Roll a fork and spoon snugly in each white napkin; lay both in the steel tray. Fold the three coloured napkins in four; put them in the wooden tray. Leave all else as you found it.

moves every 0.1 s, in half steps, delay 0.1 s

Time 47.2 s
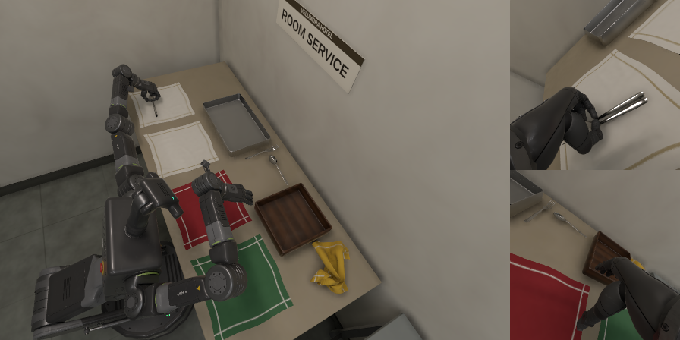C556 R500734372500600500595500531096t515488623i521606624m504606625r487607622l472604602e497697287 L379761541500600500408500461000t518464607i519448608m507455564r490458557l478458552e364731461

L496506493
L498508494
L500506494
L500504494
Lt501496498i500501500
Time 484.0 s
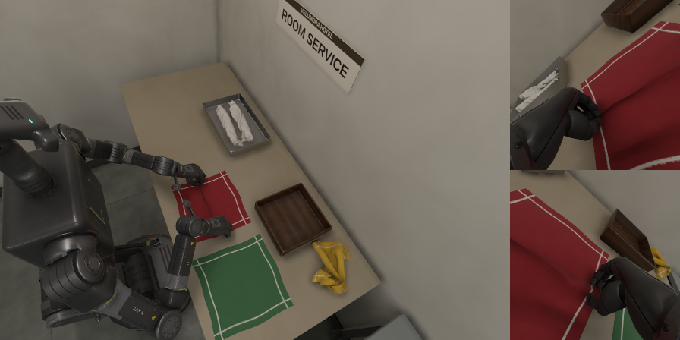C556 R485765352502600501590498544019t516532623i521565625m504567625r487564622l473566609e447740266 L455765408504600502410505456002t516458622i521442624m504439624r488441622l472439610e363740431

Lt499504501
Lt500502501
Rt500496501r500501500l500501500 Lt500497499i500501500m500501500
Rt499497502i500500501m500498501r500503500l500503500 L500508500t501490497i500504499m500502500
R500506500t500500501i500499500m500500501r500499500l500499500 Lt502481491i499509496m500505498
Rt500508498i500495499m500498499 Lt503478489i499512496m500506498l500501500
Rt501514496i500492498m500496499r500496500l500496500 Lr500501500
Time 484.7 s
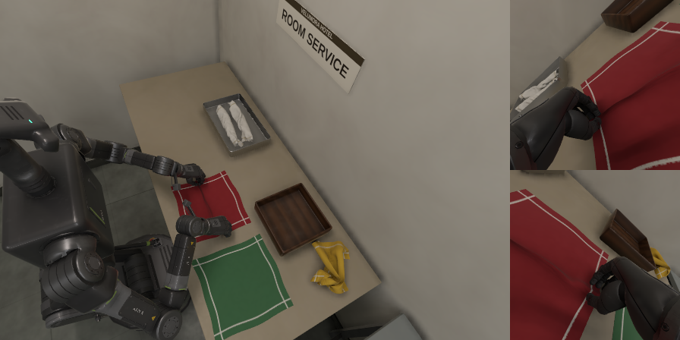C556 R485764352502600501590498544017t515533624i521564625m504566625r487563622l473565609e448740266 L455765408504600501410505456000t516455621i520442624m504441624r488443622l472440610e363740431

Ri500493498 Li500512496
Rt501510496i500494498m500496499 Lt503478489i500513495m501506498l500501500
R500506500t500504499i500497499r500498500l500498500 Lr500501500
Rt500501500i500498500m500499500 Ll500501500
R499506498t500499501i500499501m500500501 Li499514495m500506498l500501500
R499508498t500497501i500500501r500499500l500499500 Lt502478489
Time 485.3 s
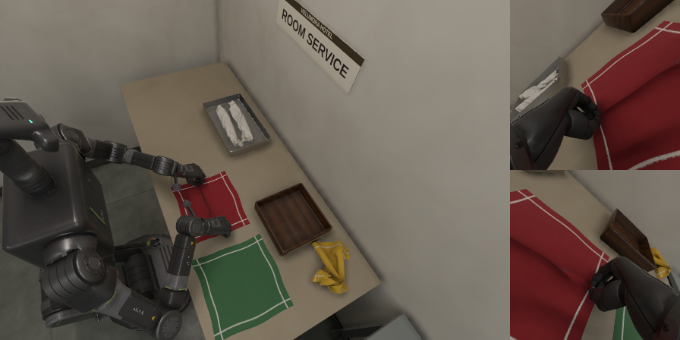C556 R485765352502600501590498544001t516543621i521557624m504561624r487558622l472560609e447740266 L455765408504600501410505456000t516455621i521442624m504442624r488444622l472442610e363740431

Rt500499500i500499500r500499500l500498500
Rt500501500m500499500r500498500 Lr500501500l500501500
Rt500504499i500498499m500498500 Lt503477488
Rt501512496i500494498m500497499 Lm500506497
Rt502518492i500490497m500495499
Rt502520490i499488496m500495498
R500508500t502521489i499487495m500494498r500499500l500499500 Lm501506498
R500508500t502522489i499487495m500494498l500498500
hold
Rt502522489i499486495m501494498r500499500 Li500515494
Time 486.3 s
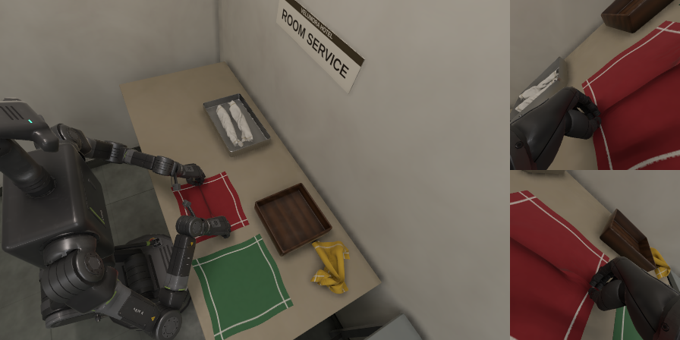C556 R485765352502600501590498544000t516544621i521556624m504557624r487555622l472557609e447740266 L455765408504600501410505456000t516455622i520442624m504442624r488445622l472443610e363740431

Rt502523489m501494498r500498500l500499500
Rl500499500
Ri500485494m500493497
Rt503524488r500499500l500499500
hold
Rl500499500
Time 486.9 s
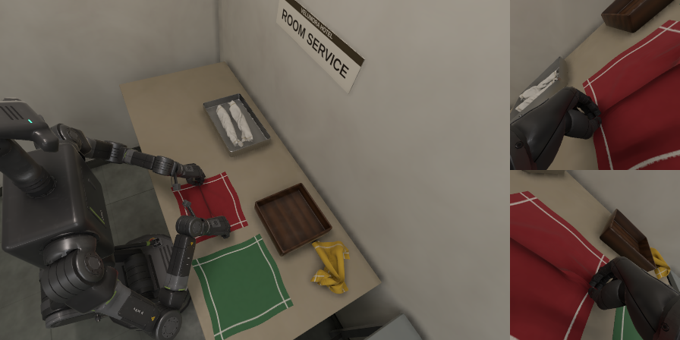C556 R485765352502600501590498544000t517544622i521556624m504556624r487553622l472555609e447740266 L455765408504600502410505456000t517455622i522442624m504442624r488445622l472443610e363740431

Ri499484494
R500508500
R498504501m501494498 L500502500499500504500
R496496501r500499500l500499500 L499494498
R496488501t502525487 L502486499
R498480501i498483493 L502480499m500507497
R500476500m500495498r500499500l500499500 L500476500
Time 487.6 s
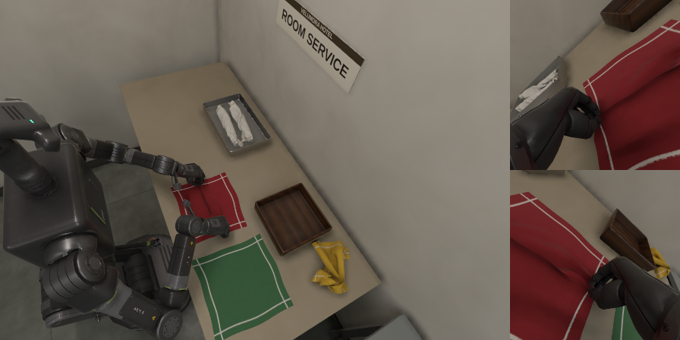C556 R485764352501600500590499544000t517545622i522557625m504554623r487552622l472554609e448740266 L455764408503600501410503456000t517455622i522442624m504442624r488445622l472443610e364740431

R500476500 L499476498
R500478500 L500476500
R500480500 L500478500r500501500
R499484498 L500484500
hold
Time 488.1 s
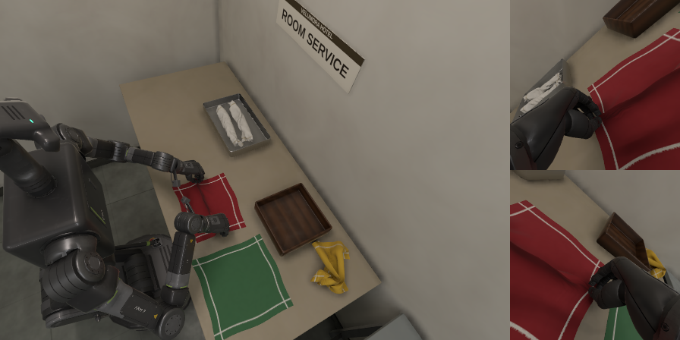C556 R484758352501600500590499544000t517545622i522557625m504553623r487551622l472553609e449739268 L455758408503600501410503456000t517454622i522442624m504443624r488445622l472443610e367739432

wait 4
R500500500 L500500500
hold
R500500500
hold
hold
R500492500 L500492500
R500482500 L500482500
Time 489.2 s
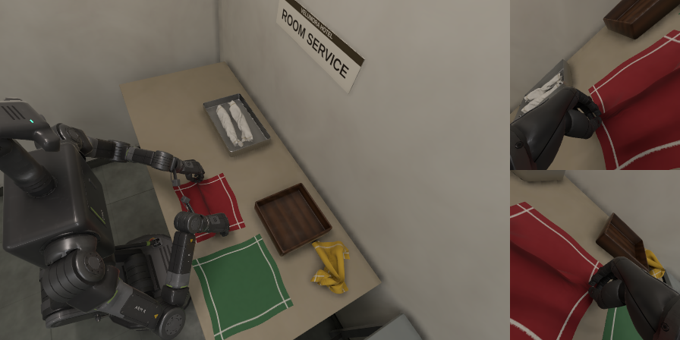C556 R484757351501600500590499544000t517545622i522557625m504553623r487551622l472553609e450739268 L455757408502600501410503456000t517454622i522442624m504443624r488446622l472443610e367739432

R498472499501500498500 L499472498
R496466499 L498466499
R495460497501500498500 L495460497501500498500
R493454498501500498500 L495456497
R491452496501500498500 L495454497501500498500
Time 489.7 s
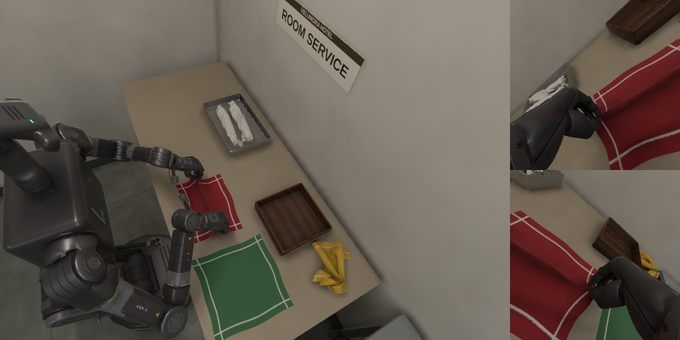C556 R484750351503600501590497544000t517545622i522557625m504553623r487551622l472553609e452738270 L455750408503600501410504456000t517454622i522442624m504443624r488446622l472443610e370738432

R490452494501500498500 L493454496501500498500t502477488
R490454494501500498500 L490452494501500498500
R488454495501498498500 L490452494501500498500l501501500
R486454494501498498500e520488513 L490454494501502498500i498516494e524486510
R485454492501500496500e520486513 L488456493501502498500
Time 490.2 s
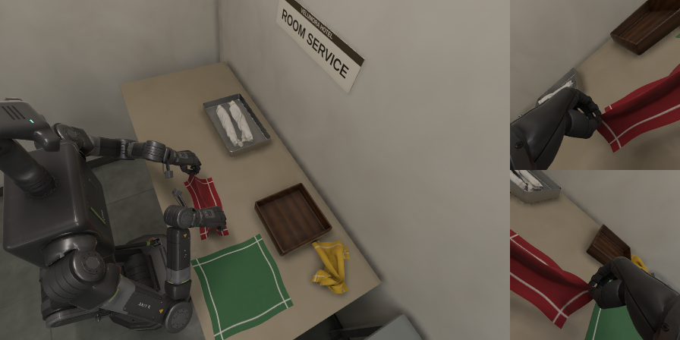C556 R481738350505600503590494544000t517545622i522557625m504553623r487551622l472553609e455736273 L453738407506600503410507456000t517454622i522442625m504443624r488446622l472443610e376736433

R483456490 L484456494
R481456491501500498500 L483456492501500498500
R481462493501500498500e535470501 L483462492e525474522
R481470493501500498500e559442480 L485468492501500498500e521446552
R485478492e555438473 L486478494e514440558
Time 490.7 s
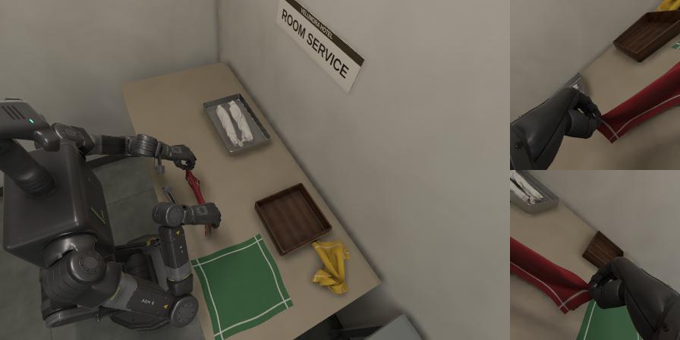C556 R477727348508600504589490544000t517545622i522557625m504553623r487551622l472553609e461732276 L449727405508600504410509457000t517454622i520442625m504443624r488446622l473444610e382732436

R490486492e538454479 L488486495e507454542
R493492496e518476491 L491492496e503476520
hold
hold
hold
